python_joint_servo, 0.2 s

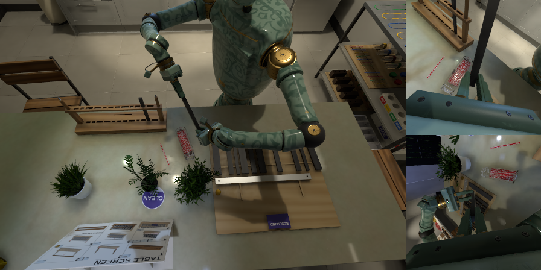R joints 90 19 -70 98 120 -81 -85, 453 83 328, -6 66 -75, 6 -75 -66, 9. L joints 83 72 -90 112 137 -57 -48, 438 212 198, 7 -73 -68, -100 -9 0, 16. Torso joints 306. Base. Camera 702 600 1013, -28 -39 -88, -83 55 2
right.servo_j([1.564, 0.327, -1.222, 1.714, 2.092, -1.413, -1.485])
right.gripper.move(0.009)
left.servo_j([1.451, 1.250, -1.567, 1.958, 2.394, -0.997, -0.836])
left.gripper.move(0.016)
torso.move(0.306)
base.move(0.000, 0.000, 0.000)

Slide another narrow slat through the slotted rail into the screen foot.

right.servo_j([1.566, 0.327, -1.223, 1.713, 2.092, -1.415, -1.486])
right.gripper.move(0.000)
left.servo_j([1.451, 1.248, -1.565, 1.953, 2.403, -1.007, -0.841])
left.gripper.move(0.029)
